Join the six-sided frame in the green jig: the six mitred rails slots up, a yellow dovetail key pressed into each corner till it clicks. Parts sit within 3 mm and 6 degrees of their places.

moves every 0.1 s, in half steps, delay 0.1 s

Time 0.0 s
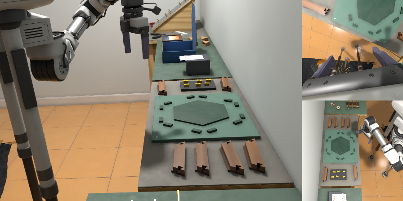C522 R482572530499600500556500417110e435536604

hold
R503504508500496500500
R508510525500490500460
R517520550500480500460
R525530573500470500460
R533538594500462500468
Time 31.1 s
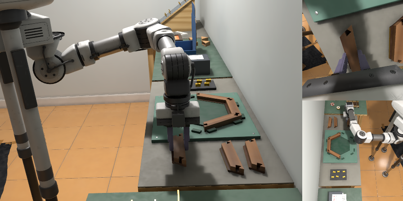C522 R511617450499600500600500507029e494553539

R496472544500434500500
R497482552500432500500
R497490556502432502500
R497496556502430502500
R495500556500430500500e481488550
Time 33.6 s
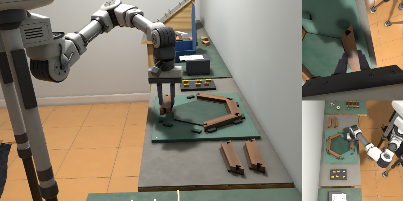C522 R505614520499600500400499507029e457541594

R499506510500492500500
R500504504
hold
hold
R500508498
R500520498
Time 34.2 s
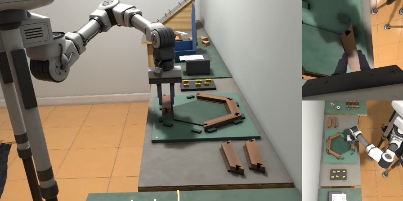C522 R505615521499600500400499503029e456541595

R500528498
R502528498
R502524498
R500518500e506516503
R500510502
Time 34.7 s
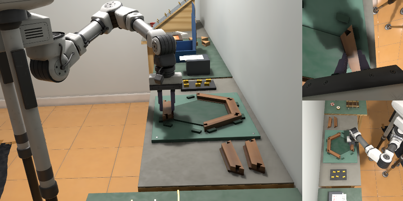C522 R505622521499600500400499503029e458545595

hold
hold
hold
R500502500500500500510
hold
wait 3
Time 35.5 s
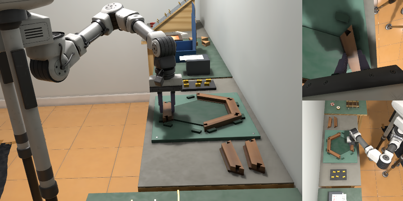C522 R505623521499600500400499503039e458545595

hold
R500490500
R500472500
R510460481500500500511
R529458447500502500500
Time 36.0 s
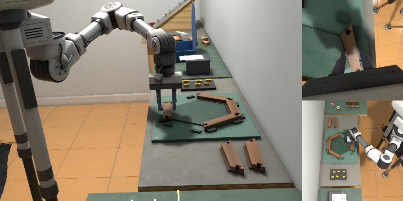C522 R506618520500600500400500503050e458543594

R549468414
R562484396500504500500
R569496386
R573502387500504500500e585520396
R577502387e575526395
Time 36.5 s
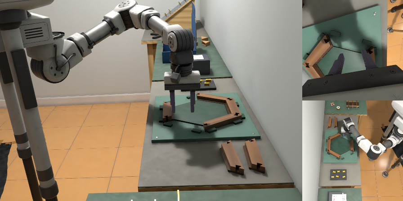C522 R522614494499600501400499506050e479543572

R581502389498502500500
R585502394498502500500
R587504396500504498500
R588504398
R590504400500502498500
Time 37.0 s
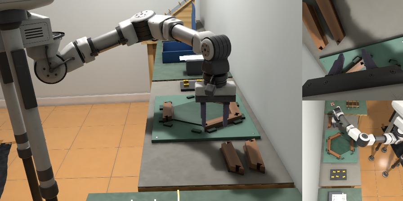C522 R543614466499600501400499509050e493551540

R585510410498502498500
R576516423498502498500
R560524442
R542528462500502498500
R524526480
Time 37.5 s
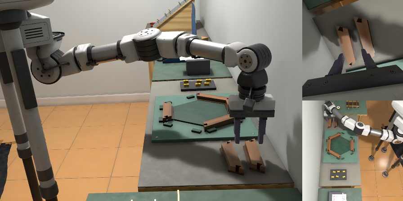C522 R560618448499600500401499511050e494560509

R513520493
R506510499
hold
hold
hold
R498500500
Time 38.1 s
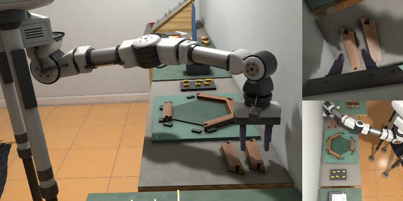C522 R562621447500600500401500511050e494562506

R494500499
R490502501
R488502501
R488500501
R488500501
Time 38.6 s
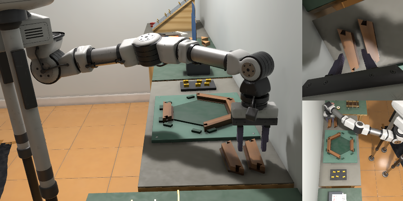C522 R560621447500600500401500511050e494561510

R490500501
R498502500
R506504499500498500500
R510506499
R510506499
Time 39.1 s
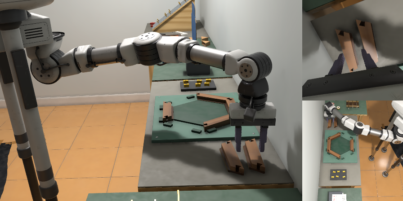C522 R560622447500600500400500510050e494562510

R510504499
R512506501
R510508501
R504510500
R500510498
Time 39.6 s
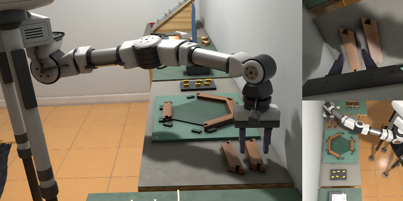C522 R562624447500600500401500510050e494564507

R500510500
R500510500
hold
hold
R500500500500500500468
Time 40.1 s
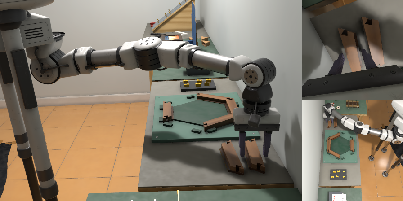C522 R562625447500600500401500510050e494564507

hold
hold
hold
hold
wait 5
R500482500
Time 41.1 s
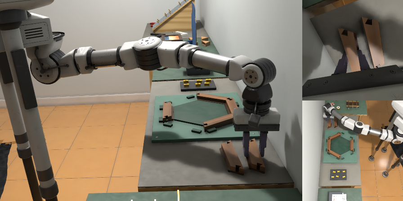C522 R562625447500600500401500510029e494564507

R500466502500502500500
R494456503500512500500
R483458510500526500500
R461460526500544500500
R443464545500558500500
